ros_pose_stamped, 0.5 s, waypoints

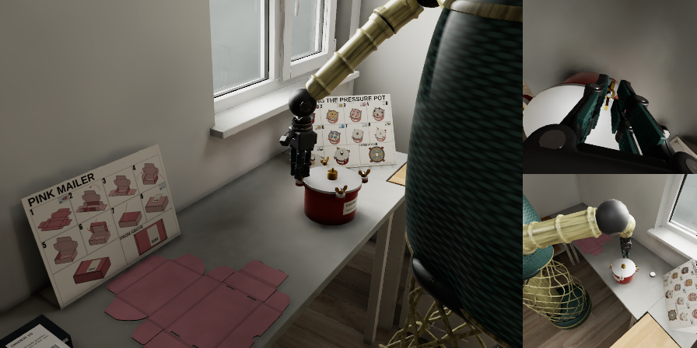R 726 -83 165, 0 -1 -100, 99 -17 0, 16. Base. Camera -343 757 810, 76 -49 -44, -54 -84 0
pose: {position: {x: 0.7259, y: -0.0826, z: 0.1646}, orientation: {x: 0.765, y: 0.644, z: 0.000, w: 0.003}}
gripper: {position: 0.0160}
base: {forward: 0.0000, left: 0.0000, turn_left: 0.000}

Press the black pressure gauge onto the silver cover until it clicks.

pose: {position: {x: 0.7318, y: -0.0897, z: 0.1968}, orientation: {x: 0.767, y: 0.642, z: 0.000, w: 0.003}}
